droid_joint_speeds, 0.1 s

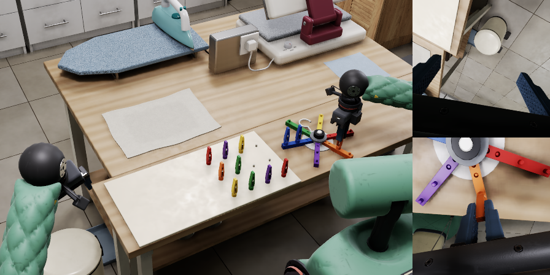R joints 99 69 -91 123 -83 95 31, 617 -352 72, -1 0 -100, 40 -92 0, 11. L joints 128 100 -85 125 -72 103 -133, 454 567 295, 37 -17 -91, -23 94 -26, 110. Torso joints 454. Base. Camera -440 630 1214, 69 -32 -65, -40 -92 3

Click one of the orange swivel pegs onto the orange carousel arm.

[0.00, -0.01, 0.00, -0.01, 0.00, 0.01, 0.00, 0.80, 0.00, 0.00, 0.00, 0.00, 0.00, 0.00, 0.00, 0.00, 0.000, 0.000, 0.000, 0.00]
